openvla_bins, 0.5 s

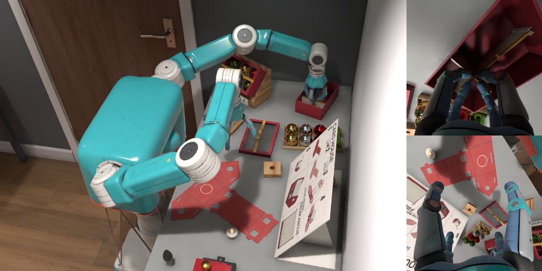R 97 -14 1535, 9 71 70, 27 -70 67, 126, tips 0 -73 123, 72 0 123, 0 72 123, -72 0 123. L 460 -157 1929, 10 71 70, 54 -63 55, 19, tips 0 17 123, 16 0 123, 0 -16 123, -16 0 123. Base. Camera 1341, -9 -71 -70

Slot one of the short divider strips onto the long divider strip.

128 128 128 128 128 128 255 128 128 128 128 128 128 128 128 128 128 128 128 127 119 119 128 128 128 41 128 128 129 128 128 128 128 128 128 128 128 129 128 128 128
